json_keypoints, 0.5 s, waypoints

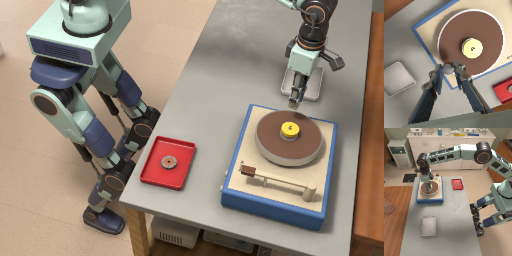R 681 -92 962, 0 0 -100, -24 -97 0, 25. Base. Camera 667 -1010 1822, -19 64 -75, 95 30 1
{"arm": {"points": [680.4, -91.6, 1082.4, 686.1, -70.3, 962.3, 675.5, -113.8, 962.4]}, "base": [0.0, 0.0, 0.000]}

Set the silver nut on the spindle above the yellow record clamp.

{"arm": {"points": [682.8, -160.8, 1078.4, 687.9, -142.7, 958.3, 678.5, -180.6, 958.5]}, "base": [-0.1, -0.1, 0.000]}
